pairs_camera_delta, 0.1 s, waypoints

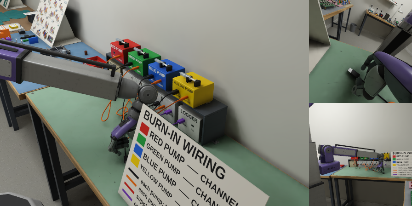R -103 183 1088, 11 95 30, -95 19 -26, 10, tips 17 27 104, 18 68 105, 7 36 87, -8 31 78, -18 32 70. Base. Camera 1530, -1 -86 -51

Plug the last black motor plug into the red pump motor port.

position x=+3 y=+18 z=+4 rotation rx=-0.1 ry=+0.3 rz=-0.1 grip=-1 thumb thumb_x=+0 thumb_y=+1 thumb_z=+0 index index_x=-1 index_y=+0 index_z=+0 middle middle_x=+0 middle_y=+1 middle_z=-1 ring ring_x=+0 ring_y=+0 ring_z=-1 little little_x=+0 little_y=+0 little_z=+1
